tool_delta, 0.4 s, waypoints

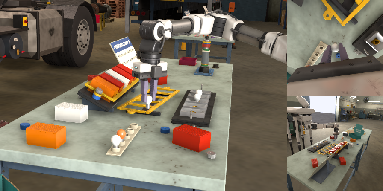R 30 338 1264, -1 100 -1, 80 1 60, 24. Base. Camera 427, 1 25 97, 100 -4 0

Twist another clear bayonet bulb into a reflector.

R552639473499500483494 B500500500
